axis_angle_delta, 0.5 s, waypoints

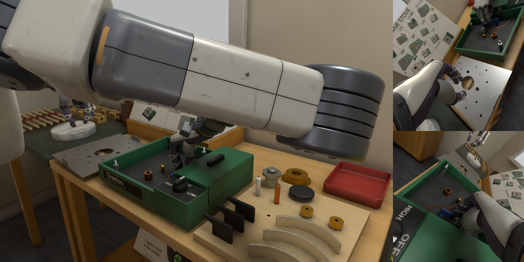R 471 -188 837, 4 10 -99, 28 95 10, 0, tips 15 41 124, 23 55 125, 5 54 125, -10 43 56, -22 42 51. L 485 185 932, 0 0 -100, -63 78 0, 24, tips 15 -27 124, 24 -66 125, 7 -67 125, -10 -40 66, -21 -39 59. Base. Camera -119 -509 1186, 85 40 -34, 41 -91 -3

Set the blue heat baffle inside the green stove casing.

right position: 0.0 0.1 -0.4; thumb: 0.0 -0.1 0.0; index: 0.0 0.1 0.0; middle: 0.0 0.1 0.0; ring: 0.0 -0.1 0.0; little: 0.0 0.0 0.0
left position: 0.1 0.0 0.0; gripper: 2.5; thumb: 0.0 0.1 0.0; index: 0.0 -0.1 0.1; middle: 0.0 0.0 0.0; ring: 0.0 0.0 0.0; little: 0.0 -0.1 0.1
base: 0.0 0.0 0.0
